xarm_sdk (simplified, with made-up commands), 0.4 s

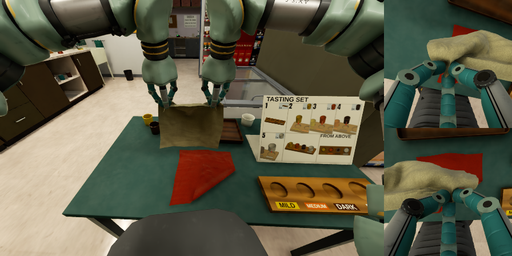R 502 -116 323, 23 0 -97, -65 -75 -15, 1, tips 0 -6 148, 9 7 148, -7 6 149. L 503 41 325, 24 0 -97, 60 -78 15, 0, tips 0 6 148, 9 -7 149, -5 -3 147. Base. Head -5 38. Camera 115 -11 523, 78 -7 -62, -9 -100 0
right.set_servo_cartesian([502.2, -116.3, 322.8, -171.2, -10.1, -42.5])
right.set_gripper_position(6)
right.move_thumb(0.0, -5.6, 148.5)
right.move_index(8.7, 6.8, 148.2)
right.move_middle(-6.8, 5.5, 148.8)
left.set_servo_cartesian([503.4, 40.7, 324.6, 171.2, -10.7, 39.1])
left.set_gripper_position(0)
left.move_thumb(0.0, 6.4, 148.1)
left.move_index(8.7, -7.0, 148.8)
left.move_middle(-5.4, -2.9, 147.3)
base.move(0.0, 0.0, 0.0)
head.move(-5.1, 37.9)

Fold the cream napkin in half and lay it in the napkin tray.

right.set_servo_cartesian([499.8, -113.6, 324.2, -170.7, -10.3, -42.6])
right.set_gripper_position(2)
right.move_thumb(0.0, 7.5, 141.5)
right.move_index(-6.2, -3.3, 139.2)
right.move_middle(8.3, -5.3, 138.8)
left.set_servo_cartesian([501.1, 42.9, 326.2, 171.0, -10.6, 39.2])
left.set_gripper_position(1)
left.move_thumb(0.0, -6.8, 140.9)
left.move_index(-7.2, 4.0, 138.6)
left.move_middle(7.6, 4.2, 139.2)
base.move(10.1, -39.1, -7.1)
